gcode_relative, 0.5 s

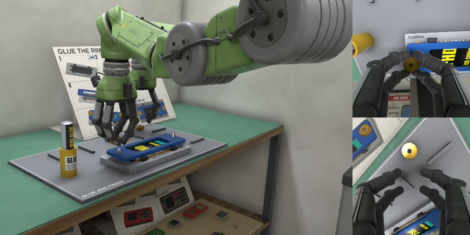R 601 -133 913, -2 -1 -100, -67 -74 2, 30, tips 18 -23 146, 18 23 146, -18 23 147, -18 -22 146. L 452 98 932, 1 0 -100, -7 -100 -1, 2, tips 19 9 146, 18 -9 146, -18 -9 146, -18 9 146. Base. Camera -182 646 1192, 62 -75 -24, -76 -64 4

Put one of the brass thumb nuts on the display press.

T1 G91 G1 X28.2 Y-24.3 Z-5.0 A0.2 B-0.4 C8.0 S15.9
T1 M100 (thumb) 0.0 7.4 -1.8
T1 M100 (index) 0.0 -10.2 -2.7
T1 M100 (middle) 0.0 -11.0 -3.3
T1 M100 (ring) 0.0 10.1 -2.7
T2 G91 G1 X-4.0 Y-1.0 Z-3.2 A-0.1 B0.1 C0.8 S1.8
T2 M100 (thumb) 0.4 1.8 0.2
T2 M100 (index) 0.0 -2.3 -0.3
T2 M100 (middle) 0.0 -2.2 -0.2
T2 M100 (ring) 0.0 2.5 -0.1
